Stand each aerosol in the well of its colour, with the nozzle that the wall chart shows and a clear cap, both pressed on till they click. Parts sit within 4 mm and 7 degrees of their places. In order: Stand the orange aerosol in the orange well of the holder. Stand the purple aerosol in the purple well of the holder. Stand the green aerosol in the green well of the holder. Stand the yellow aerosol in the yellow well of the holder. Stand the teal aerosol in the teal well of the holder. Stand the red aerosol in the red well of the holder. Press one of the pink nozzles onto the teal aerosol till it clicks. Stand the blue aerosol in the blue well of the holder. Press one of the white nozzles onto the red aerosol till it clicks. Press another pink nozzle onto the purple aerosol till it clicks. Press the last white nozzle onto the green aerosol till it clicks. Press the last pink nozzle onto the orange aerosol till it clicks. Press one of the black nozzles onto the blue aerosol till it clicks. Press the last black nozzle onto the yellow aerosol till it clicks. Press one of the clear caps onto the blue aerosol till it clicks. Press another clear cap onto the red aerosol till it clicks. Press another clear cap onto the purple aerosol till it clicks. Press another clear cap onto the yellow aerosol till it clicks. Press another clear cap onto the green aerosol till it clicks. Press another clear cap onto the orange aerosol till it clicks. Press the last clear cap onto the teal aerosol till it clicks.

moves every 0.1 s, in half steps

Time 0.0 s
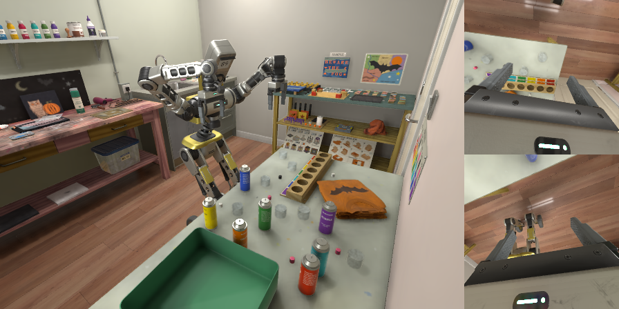C527 R478584498500600500434500425110e409540516 L558587549500600500566500575110e558544620

hold
B500500498
B500500491
B500500482
B500500472
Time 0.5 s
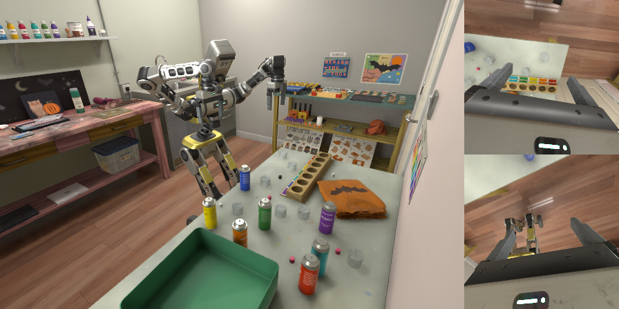C527 R475584498500600500432500427110e406540517 L556587546500600500568500573110e558544617

R498500500 B500500463
L498500498 B500500455
B500500448
B500500442
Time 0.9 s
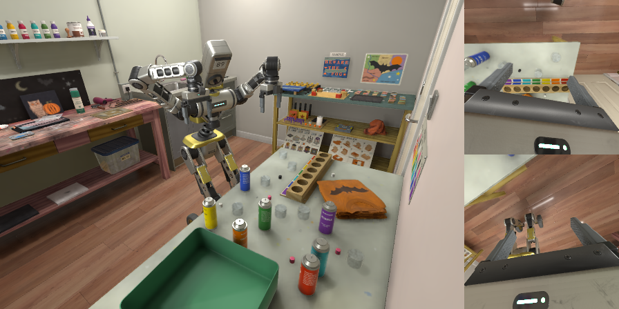C527 R460584497500600500423500437110e394540525 L546587534500600500577500563110e557544604

R498500500 B500500436
B500500430
B500500425
B500500422
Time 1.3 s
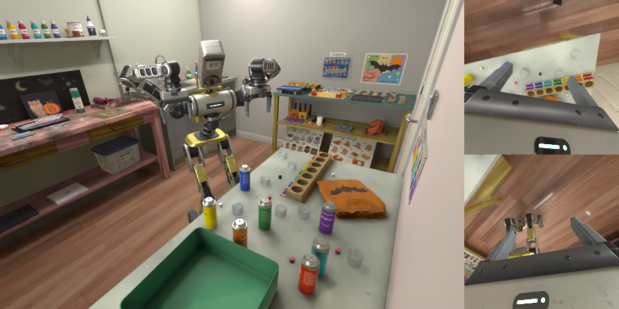C527 R435584500500600500411500454110e377540541 L528587518500600500589500546110e553544584

B500500420
L498500500 B500500419
B500500419
B500500420
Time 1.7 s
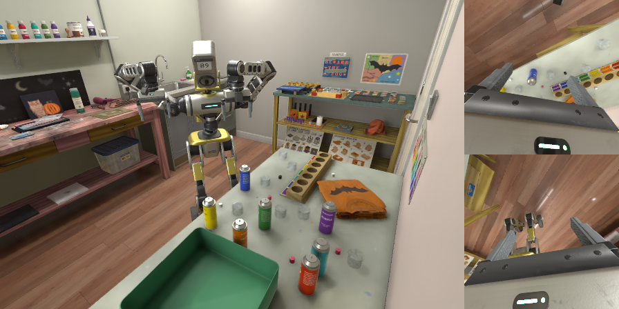C527 R408584510500600500403500477110e362540564 L502587505500600500597500523110e543544563

B500500421
B500500424
B500500428
L502500500 B500500434
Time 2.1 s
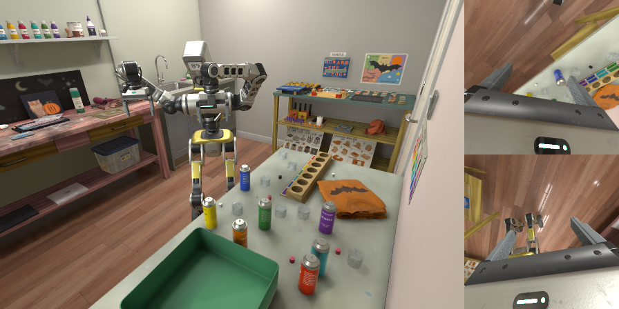C527 R386584524500600500400500500110e353540588 L476587498500600500600500500110e529544545

B500500439
B500500445
B500500453
B500500461
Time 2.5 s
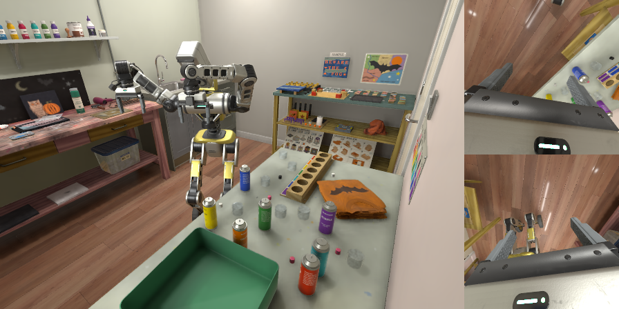C527 R372584538500600500401500517110e350540606 L456587497500600500599500483110e517544535

R502500498 L502500500 B500500469
B500500478
B500500487
L502500498 B501500495
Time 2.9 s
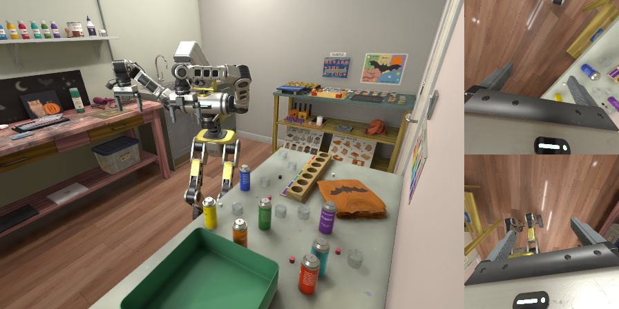C527 R367584545500600500403500524110e350540614 L448587498500600500597500476110e511544531

B505500500
R500500498 B512500501
B520500500
B528500500
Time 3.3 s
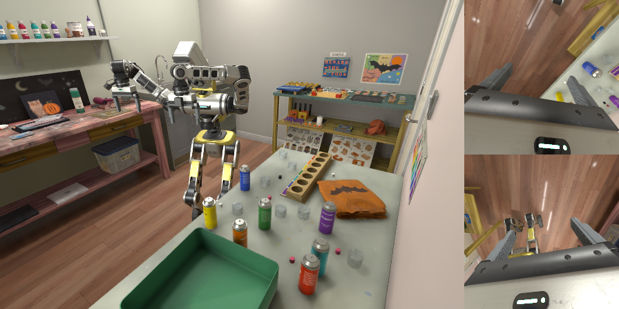C527 R366584542500600500403500524110e349540609 L448586495500600500597500476110e510544526

B535500500
B542500500
B548500499
B553500499
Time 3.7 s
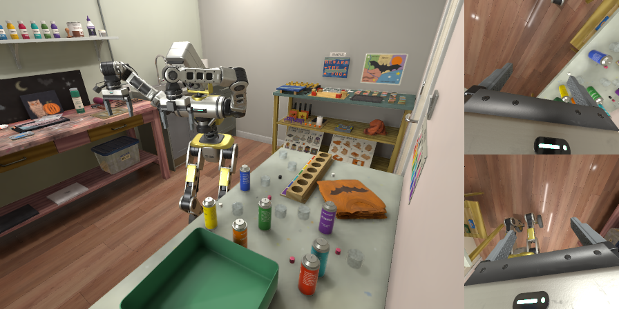C527 R361584523500600500403500524110e345540592 L443587476500600500597500476110e506544509

B558500500
B562500500
B566500500
B568500499
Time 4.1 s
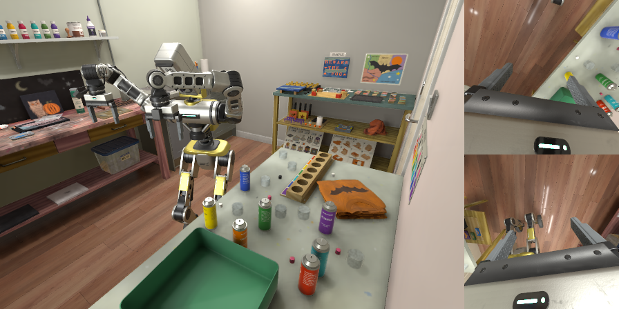C527 R356584501500600500403500524110e338540567 L437587454500600500597500476110e499544483

B570500499
B571500500
B571500500
B571500500
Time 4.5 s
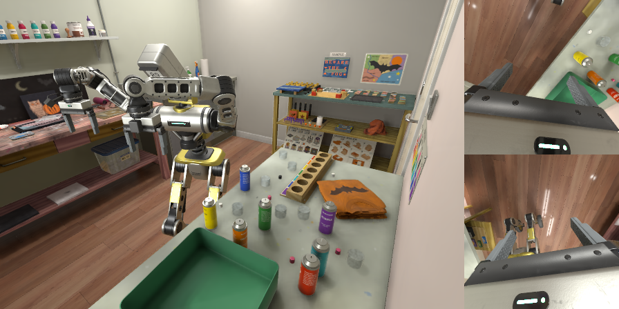C527 R347584467500600500403500524110e331540537 L429587420500600500597500476110e492544453

B569500499
B567500499
B563500500
B559500500
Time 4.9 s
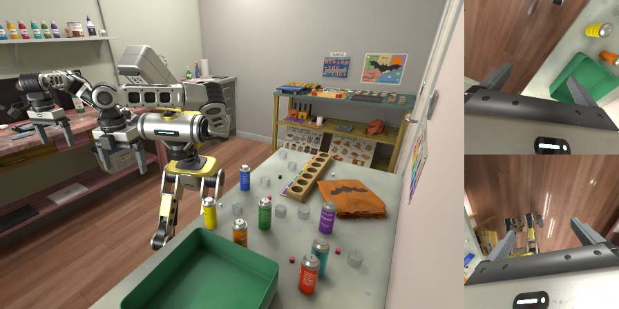C527 R341584442500600500403500525110e324540508 L422587395500600500597500475110e484544424

B555500500
B550500500
B544500500
B537500499
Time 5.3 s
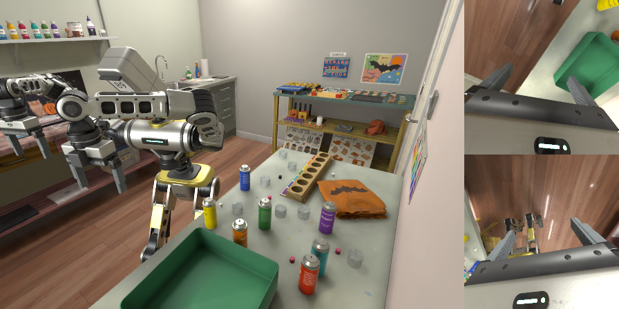C527 R334584417500600500403500525110e318540487 L416587370500600500597500475110e479544403

B530500499
B523500500
B515500500
B507500500
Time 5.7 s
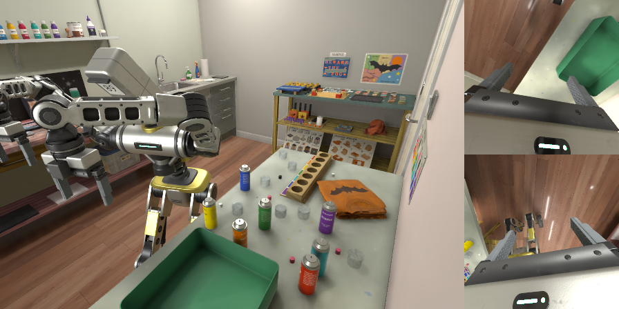C527 R332584407500600500403500525110e315540477 L413587359500600500597500475110e476544392

B502500503
B502500509
B504500517
B506500526
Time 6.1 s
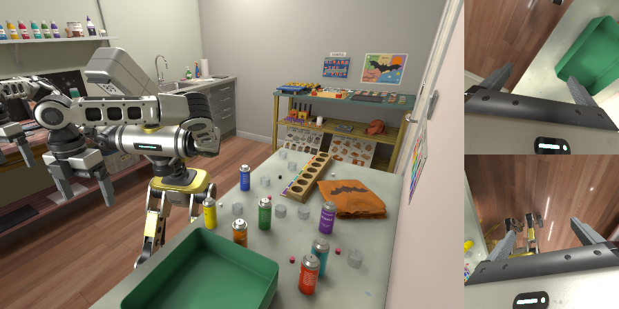C527 R333584404500600500403500522110e315540473 L416587358500600500598500478110e478544393

R502500498 L502500500 B507500535
B509500544
B510500551
B512501557
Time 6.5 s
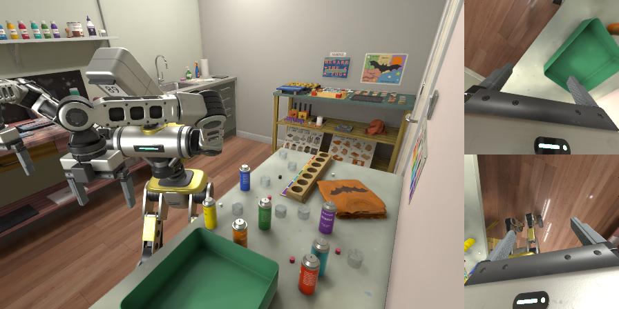C527 R343584389500600500400500510110e316540455 L430587355500600500600500490110e488544396

L502500500 B513501563
R502500498 B514501569
B514501573
B515501577
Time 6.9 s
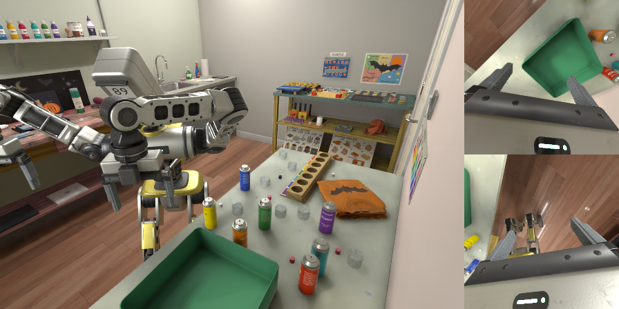C527 R361584368500600500401500489110e322540427 L454587352500600500599500511110e502544405

B516501579
B517501581
B516501582
B516501582
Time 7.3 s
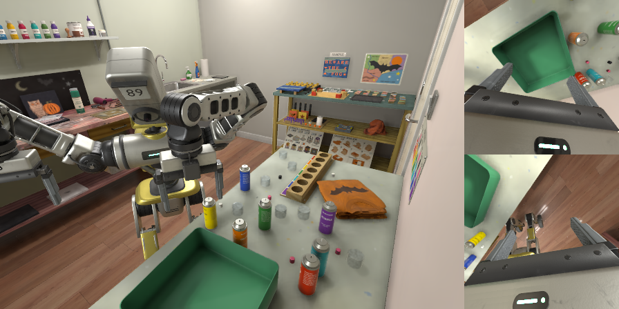C527 R388584348500600500406500465110e336540396 L482587355500600500594500535110e516544418

B516501580
B516501578
B515502575
B514501571
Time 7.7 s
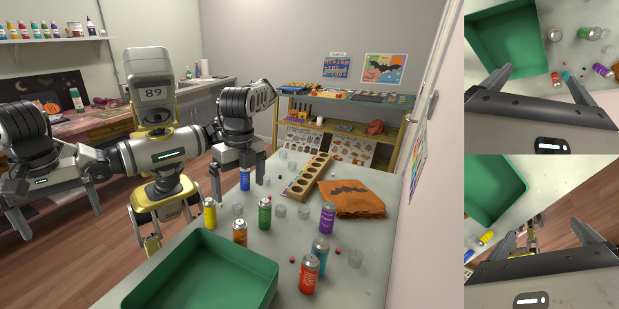C527 R419584336500600500417500444110e356540370 L508587365500600500583500556110e526544435

B513501566
B512501560
B511501554
L500500500 B509500547
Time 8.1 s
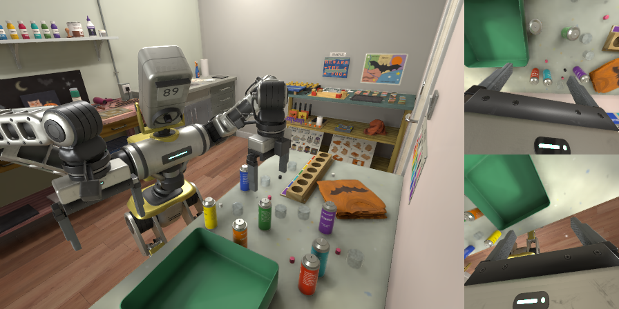C527 R444584332500600500429500430110e376540354 L526587378500600500571500570110e531544449

R498500500 B508500539
B506500530
R498500500 B504500522
B503500514
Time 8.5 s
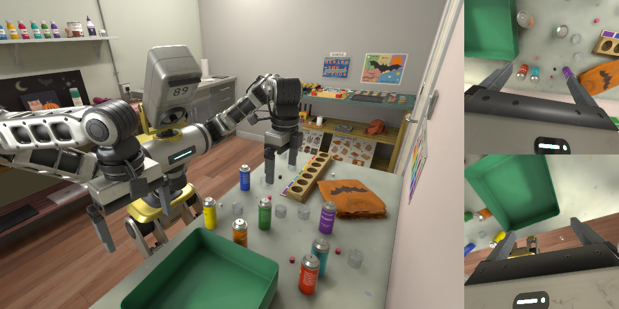C527 R457584332500600500436500423110e387540346 L535587385500600500564500577110e532544456

R496500500 L498500498
hold
hold
hold
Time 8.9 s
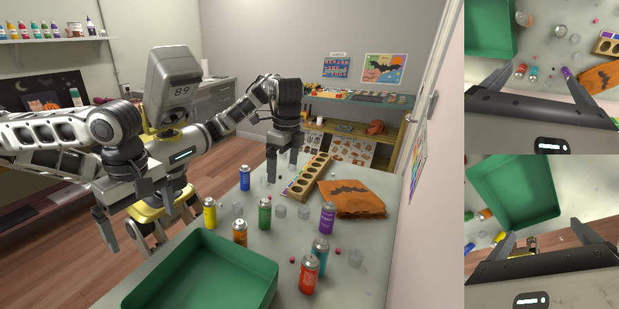C527 R458584331500600500437500422110e388540346 L535587385500600500563500578110e532544456

hold
L496500500500500500460
L488504499500500500460
L464528498500498500460
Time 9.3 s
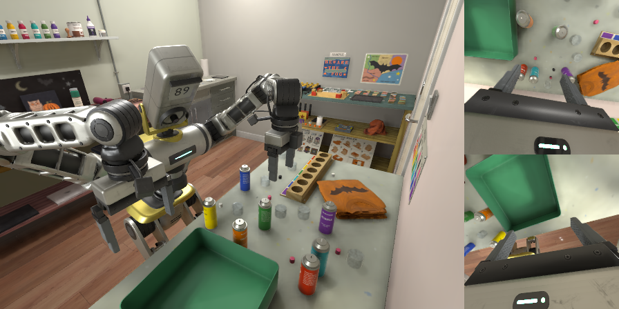C527 R458584331500600500437500422110e388540346 L533588385500600500563500578070e532544456

L440556498500496500482
L428572497
L428576497500498500500e497502490
L430578497500496500500
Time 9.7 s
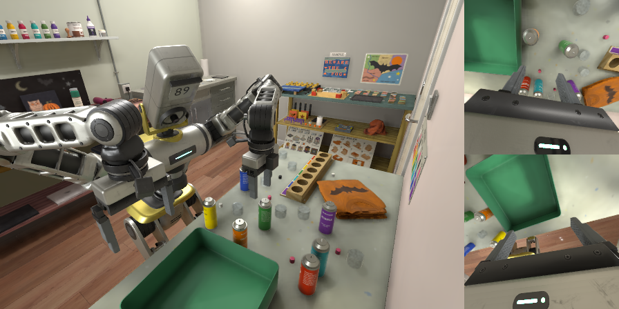C527 R458584331500600500437500422110e388540346 L518603385501600500561500579062e532545456

L432578497
L436578496500498502500
L446572497500498502500
L466552499e492506479
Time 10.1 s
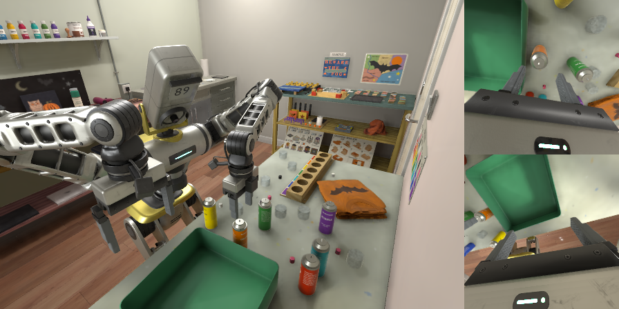C527 R458584331500600500437500422110e388540346 L505620384500600500559500580062e531547450

L486532501
L496518500
L500510500
L502504500
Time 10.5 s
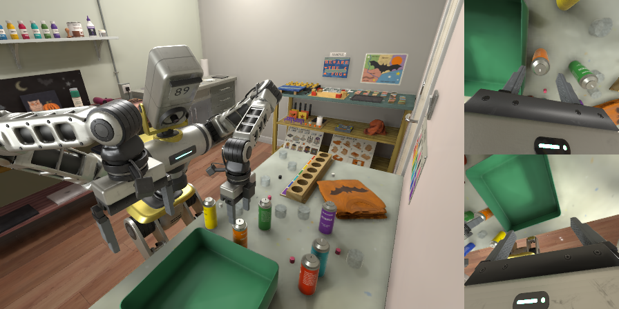C527 R458584331500600500437500422110e388540346 L504623384500600500559500580062e531548448

hold
hold
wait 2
L498532496500498500500
L497560494500496500500
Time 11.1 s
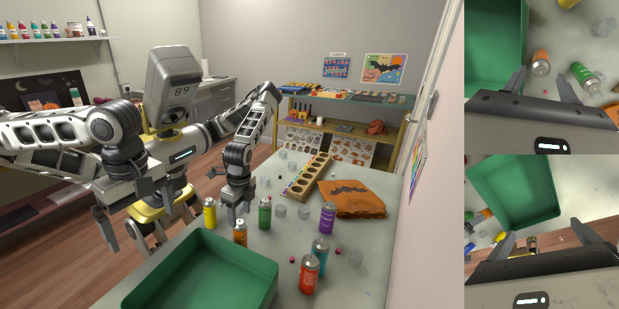C527 R458584332500600500437500422110e388540346 L504628383500600500559500581062e531549447

L498564496
L498548500
L500526502
L500508500
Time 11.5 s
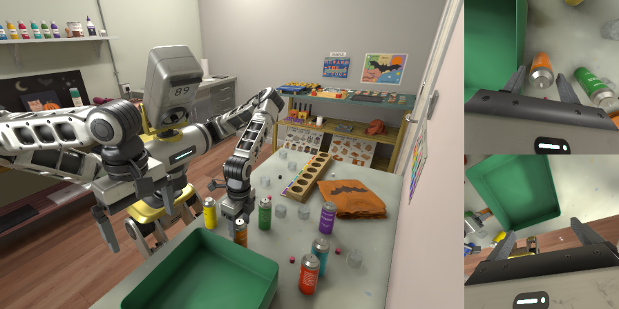C527 R458584331500600500437500422110e388540346 L504636383500600500558500581062e532553444

hold
L500500500500500500466
hold
hold
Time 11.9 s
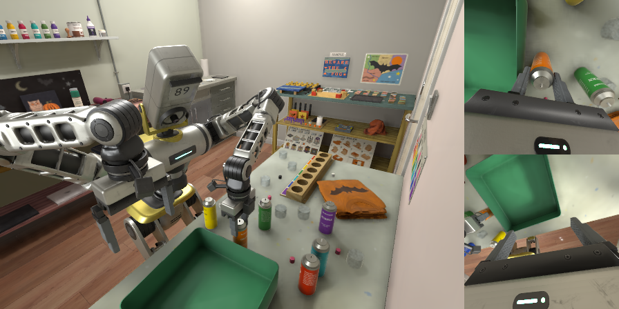C527 R458584331500600500437500422110e388540346 L504636383500600500558500581044e532553443

hold
L500496500
L500476500
L500452500e490474515
L500422500
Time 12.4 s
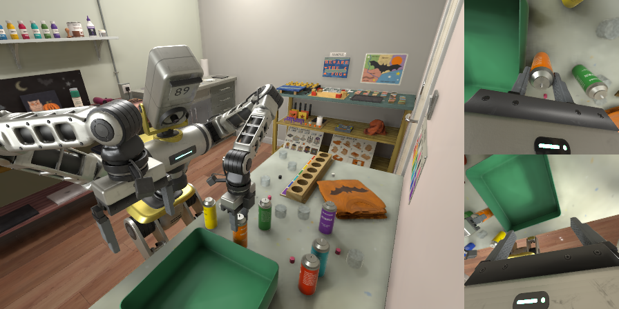C527 R458584331500600500437500422110e388540346 L504629383500600500558500581044e531551445

L502400502
L509396511500496500500
L520402524500492500500
L534414542500488500500e502468562
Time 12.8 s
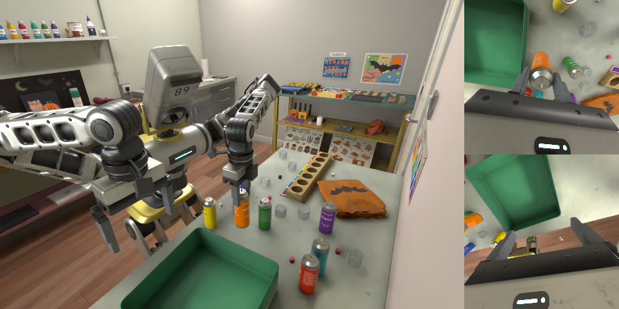C527 R458584331500600500437500422110e388540346 L507607387500600500555500584044e530544453

L546430559500484500500e509472575
L557448572500480500500e518484584
L563462577500478500500e519496588
L564476581500476500500e519504588
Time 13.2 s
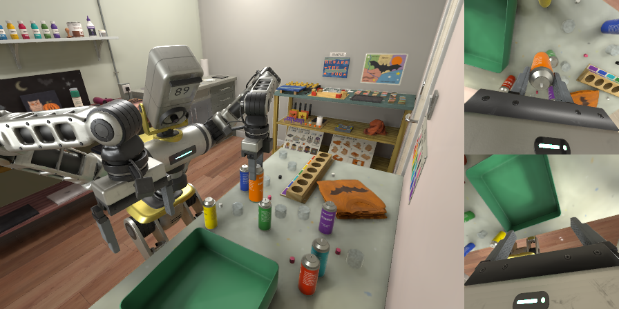C527 R458584331500600500437500422110e388540346 L520597403500600499541501591044e533540471

L566484583502476498500e517512588
L568490583502478498500e516518586
L568496583500476500500e512524586
L566500583500476500500e510528585
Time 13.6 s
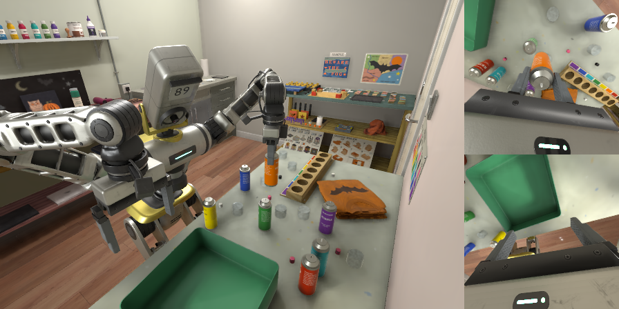C527 R458584331500600500437500422110e388540346 L533595418500600499526501596044e537544491

L566502583502476500500e506534579
L568506583502476500500e505538575
L568508583500478498500e501542572
L568512583500478498500
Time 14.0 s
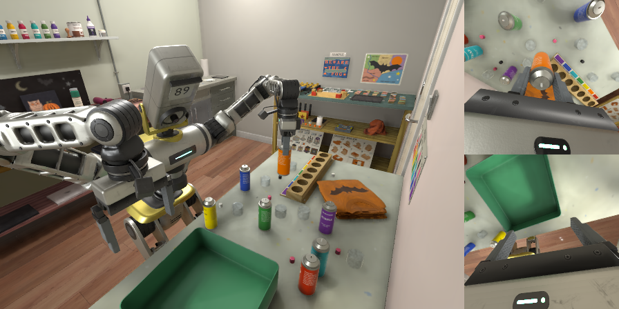C527 R458584331500600500437500422110e388540346 L549597439500600499507501600044e538553508

L568514581500476500500e506560559
L568514581502476500500
L568516583502476498500
L566518583500476498500
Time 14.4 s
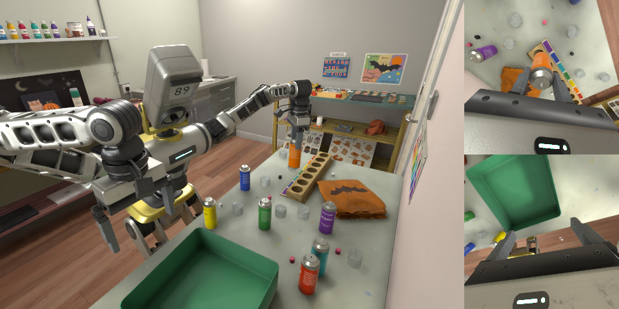C527 R458584331500600500437500422110e388540346 L561600455500600500491500600044e538565520

L568520581500476500500
L568520581502478500500
L568522581502478498500
L566522581500476498500
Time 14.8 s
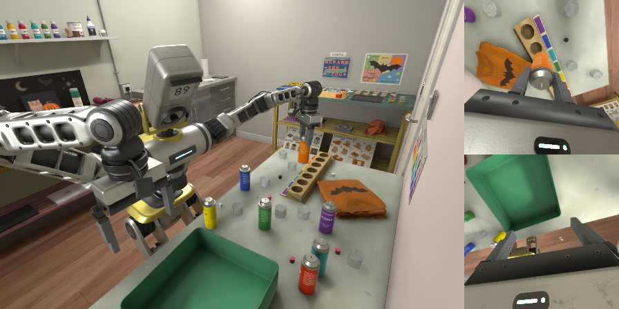C527 R458584331500600500437500422110e388540346 L577605475500600499472501596044e536575528

L566524581500476498500
L568524581502478498500
L568526581502478500500
L568526581500476500500
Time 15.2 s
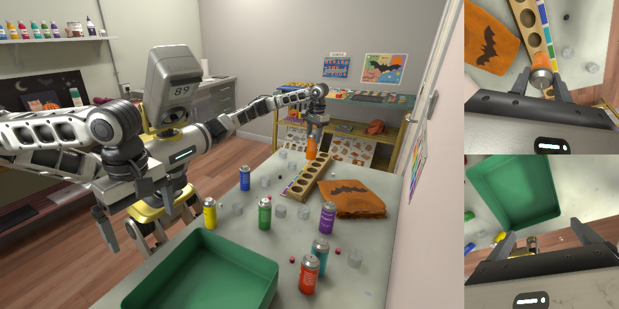C527 R458584331500600500437500422110e388540346 L591611493499600499456500590044e535581530

L568528581500478498500
L567528579502478496500
L567530577502478498500
L561530570502480498500
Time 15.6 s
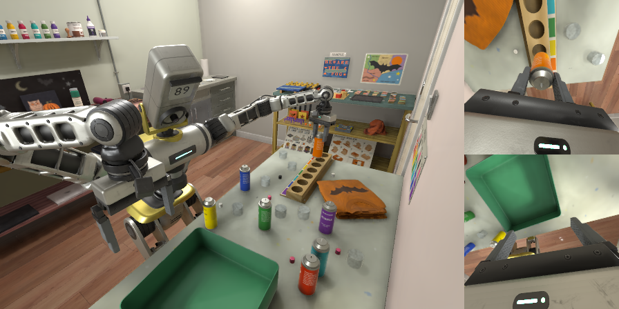C527 R458584331500600500437500422110e388540346 L605618510499600499441500581044e537580528

L552528559502482498500
L535522536
L517514512
L506508501500500498500
